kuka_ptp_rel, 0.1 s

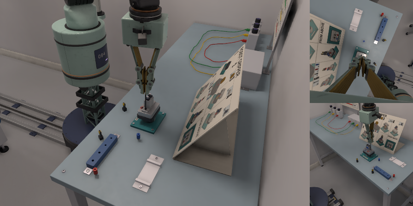R joints 36 35 105 0 41 -137, 634 -436 180, 0 0 -100, -98 -20 0, 3. Torso joints 159. Camera 928 -1038 629, -31 73 -61, 91 41 2

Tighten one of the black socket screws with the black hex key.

PTP_REL {A1 0.00, A2 0.04, A3 0.02, A4 0.00, A5 -0.06, A6 0.00}
GRIP(0.0)
